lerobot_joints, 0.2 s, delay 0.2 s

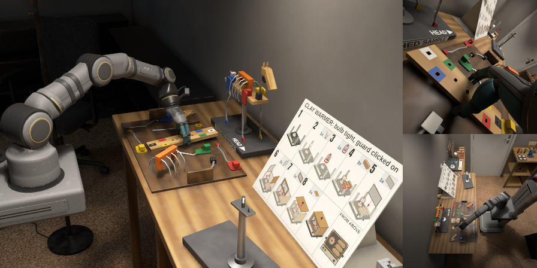R joints -36 64 -5 53 -29 83 131, 540 198 28, 7 -1 -100, 5 -100 1, 66, tips 13 0 104, 20 79 105, 5 78 105. Torso joints 575. Base. Camera 119 -1207 761, 30 85 -44, 94 -33 0
{"j1.pos": -36.4, "j2.pos": 63.8, "j3.pos": -5.0, "j4.pos": 52.6, "j5.pos": -29.3, "j6.pos": 82.7, "j7.pos": 130.6, "grip.pos": 81, "thumb_x.pos": 13.0, "thumb_y.pos": 0.3, "thumb_z.pos": 104.5, "index_x.pos": 19.6, "index_y.pos": 78.5, "index_z.pos": 105.4, "middle_x.pos": 5.2, "middle_y.pos": 78.4, "middle_z.pos": 105.3, "t1.pos": 575.0, "forward.pos": 0.0, "left.pos": 0.0, "turn_left.pos": 0.0}

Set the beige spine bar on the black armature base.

{"j1.pos": -36.4, "j2.pos": 63.8, "j3.pos": -5.0, "j4.pos": 52.6, "j5.pos": -29.3, "j6.pos": 82.7, "j7.pos": 130.6, "grip.pos": 60, "thumb_x.pos": 13.1, "thumb_y.pos": 9.4, "thumb_z.pos": 104.5, "index_x.pos": 19.6, "index_y.pos": 69.1, "index_z.pos": 105.4, "middle_x.pos": 5.1, "middle_y.pos": 69.1, "middle_z.pos": 105.3, "t1.pos": 575.0, "forward.pos": 0.0, "left.pos": 0.0, "turn_left.pos": 0.0}
